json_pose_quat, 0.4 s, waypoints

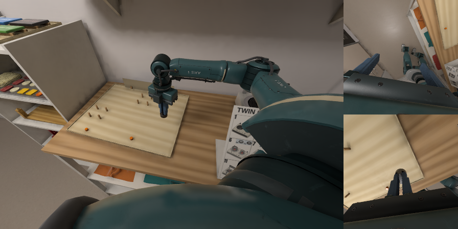R 467 -257 153, 0 0 -100, -91 -41 -1, 9. L 327 294 494, 0 0 -100, 0 -100 0, 110. Base. Head -34 46. Camera 95 -48 565, 58 -39 -72, -56 -83 0
{"right": {"position": [0.467, -0.257, 0.153], "rotation": [0.003, -0.839, 0.545, 0.000], "gripper": 0.009}, "left": {"position": [0.327, 0.294, 0.494], "rotation": [0.001, -1.000, 0.000, -0.001], "gripper": 0.110}, "base": [0.000, 0.000, 0.000], "head": [-0.599, 0.797]}

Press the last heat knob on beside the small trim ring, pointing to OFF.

{"right": {"position": [0.467, -0.256, 0.152], "rotation": [0.005, -0.835, 0.550, -0.001], "gripper": 0.000}, "left": {"position": [0.328, 0.296, 0.493], "rotation": [0.000, -1.000, 0.000, 0.000]}, "base": [-0.012, -0.011, -0.028], "head": [-0.584, 0.792]}
